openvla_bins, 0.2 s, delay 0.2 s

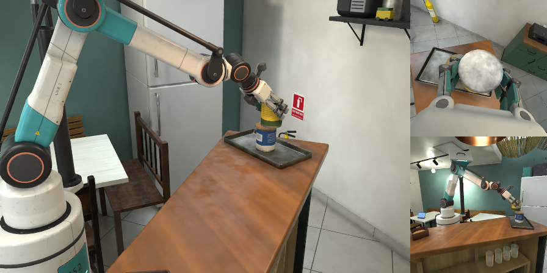R 240 -95 1337, 57 46 67, 62 28 -73, 74. Camera 594, 0 -93 -37

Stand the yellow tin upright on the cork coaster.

127 123 147 127 123 125 137
